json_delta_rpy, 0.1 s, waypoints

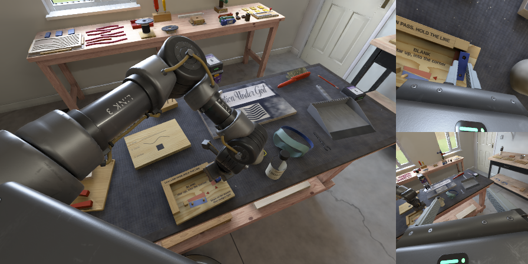R 209 -483 500, 94 19 -29, 22 -97 7, 110. L 455 82 36, 19 25 -95, 79 -62 -1, 19. Base. Head 20 50. Camera 122 26 671, 60 22 -77, 34 -94 0

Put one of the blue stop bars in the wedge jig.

{"right": {"position": {"x": 0.2, "y": 0.8, "z": 0.0}}, "left": {"position": {"x": -0.1, "y": -0.1, "z": -0.2}, "rotation": {"roll": 0.0, "pitch": 0.0, "yaw": 0.5}, "grip": 0.28}, "base": {"forward": -0.2, "left": 0.0, "turn_left": 0.0}, "head": {"pan": -0.4, "tilt": -0.1}}
